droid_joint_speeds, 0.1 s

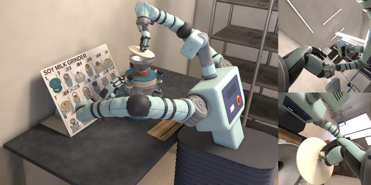R joints 144 39 -74 60 -67 115 61, 491 56 413, 17 21 -96, -81 59 -1, 9, tips 14 31 103, 19 54 105, 5 50 104. L joints -32 122 30 89 -14 149 -1, 429 318 318, -23 -96 -16, 18 11 -98, 47, tips 13 -9 104, 18 -68 105, 4 -69 105. Torso joints 74. Base. Camera -294 1413 978, 44 -77 -46, -85 -52 5

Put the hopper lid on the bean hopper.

[0.10, -0.16, -0.57, -0.78, -0.49, 1.32, -1.33, 1.00, 0.000, 0.000, 0.000, 0.000, 0.000, 0.000, 0.000, 0.000, 0.000, 0.00, 0.00, 0.00, 0.00, -0.01, 0.01, 0.00, 0.42, 0.000, 0.000, 0.000, 0.000, 0.000, 0.000, 0.000, 0.000, 0.000, 0.000, 0.000, 0.000, 0.00]
